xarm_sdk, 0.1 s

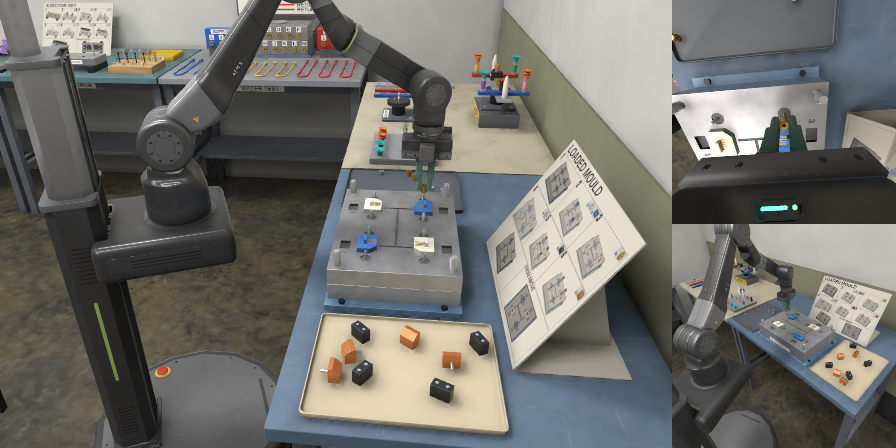R 620 -126 126, -1 0 -100, 92 -40 -1, 12. Base. Camera 104 -1207 687, 23 84 -49, 96 -28 -2
arm.set_servo_cartesian([620.5, -126.5, 126.2, -179.7, 0.1, 66.6])
arm.set_gripper_position(91)
base.move(0.0, 0.0, 0.0)

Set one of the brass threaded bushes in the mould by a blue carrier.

arm.set_servo_cartesian([620.6, -126.1, 122.5, -179.7, 0.1, 66.6])
arm.set_gripper_position(0)
base.move(-0.1, 0.2, 0.0)
